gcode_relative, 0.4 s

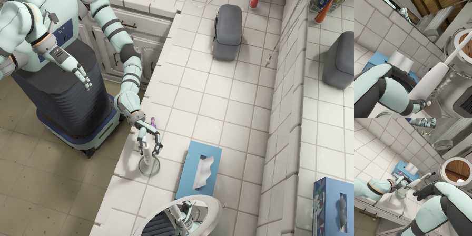R 481 -149 307, 0 0 -100, 100 0 0, 81, tips 13 -10 103, 18 89 104, 3 90 105. L 746 -166 131, 50 -86 -11, -87 -50 0, 22, tips 13 -23 104, 17 -57 105, 3 -58 105. Camera 968 -386 970, -23 40 -89, 82 57 4

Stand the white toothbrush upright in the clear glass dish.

T2 G91 G1 X0.0 Y-0.5 Z-12.3 A-0.4 B-0.2 C0.0 S7.4
